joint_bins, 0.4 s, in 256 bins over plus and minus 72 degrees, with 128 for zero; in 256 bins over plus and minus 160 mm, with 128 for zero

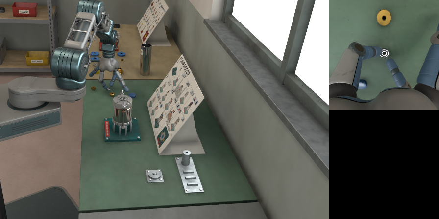R joints 33 -75 51 85 0 45 24, 535 210 31, 0 0 -100, 95 30 0, 20, tips 0 -20 157, 124 0 138, 0 19 157, -124 0 138. Torso joints 581. Base. Camera -338 -1310 919, 55 66 -50, 80 -60 8

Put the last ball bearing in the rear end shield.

128 129 130 128 128 126 128 33 128 128 128 128 128 128 128 128 128 128 128 128 128 128 128 128
